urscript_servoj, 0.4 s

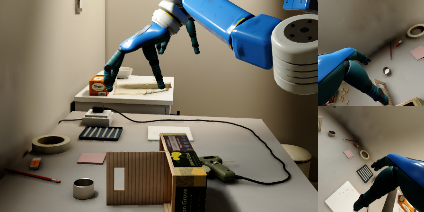R joints 9 143 -44 128 -32 7 159, 407 -457 1046, 0 0 -100, 100 0 0, 96, tips 15 -12 123, 21 106 124, 4 106 125. L joints 67 10 -50 84 26 -96 66, 602 -110 1005, 0 0 -100, -100 0 0, 96, tips 15 12 123, 21 -106 124, 4 -106 125. Torso joints 638. Base. Camera 742 730 1167, -22 -95 -24, -98 22 3
servoj([0.1532, 2.4981, -0.7677, 2.2322, -0.5521, 0.1159, 2.7719]) # right
rq_move(0) # right
set_thumb([0.015, -0.012, 0.123]) # right
set_index([0.021, 0.106, 0.124]) # right
set_middle([0.004, 0.106, 0.125]) # right
servoj([1.1610, 0.1778, -0.8705, 1.4723, 0.4539, -1.6809, 1.1477]) # left
rq_move(0) # left
set_thumb([0.015, 0.012, 0.123]) # left
set_index([0.021, -0.106, 0.124]) # left
set_middle([0.004, -0.106, 0.125]) # left
set_torso([0.638])
set_base([0.000, 0.000, 0.0000])

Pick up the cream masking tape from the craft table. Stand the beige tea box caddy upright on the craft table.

servoj([0.1607, 2.4996, -0.7723, 2.2312, -0.5492, 0.1218, 2.7677]) # right
servoj([1.1639, 0.1783, -0.8694, 1.4717, 0.4560, -1.6824, 1.1471]) # left
set_torso([0.595])
set_base([0.000, 0.000, -0.0001])
